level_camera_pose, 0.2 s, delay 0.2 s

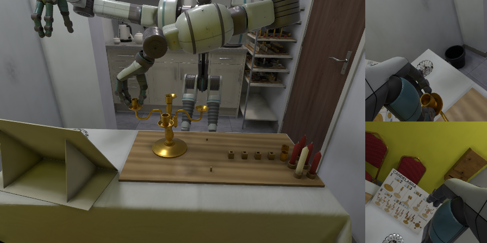R -469 79 901, 0 100 0, -16 0 -99, 119, tips 21 -14 152, 30 130 154, 6 130 155. L -187 328 818, 5 100 0, 97 -5 -23, 30, tips 22 -33 153, 34 -84 154, 9 -84 155. Base. Camera 565, 1 46 89, 100 -1 0
R383520475500600500484500401119t500500500i500500500m500500500 L453582454505600500597495477030t500500500i500500500m500500500 B500500500

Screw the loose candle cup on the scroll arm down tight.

L453582455503600500598497518030m500500499
